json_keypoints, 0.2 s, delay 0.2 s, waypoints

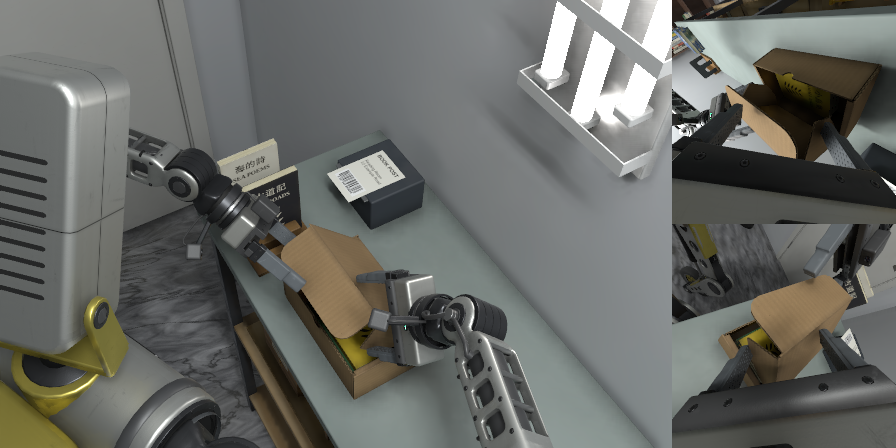R 388 -159 141, 8 74 -67, 51 54 67, 94. L 395 -24 141, 12 -83 -55, 70 46 -54, 110. Base. Camera -115 -482 1073, 50 38 -77, 59 -81 -1
{"right": {"points": [379.0, -247.8, 220.8, 358.9, -189.8, 102.9, 417.5, -127.6, 179.0]}, "left": {"points": [380.4, 75.3, 206.5, 440.9, 5.8, 105.9, 349.5, -54.2, 176.2]}, "base": [0.0, 0.0, 0.000]}

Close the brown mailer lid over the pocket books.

{"right": {"points": [365.4, -244.1, 209.3, 353.8, -190.2, 88.5, 406.7, -125.6, 165.9]}, "left": {"points": [365.3, 80.9, 182.7, 436.4, 6.4, 93.2, 338.0, -50.1, 156.2]}, "base": [-0.4, 0.0, 0.000]}
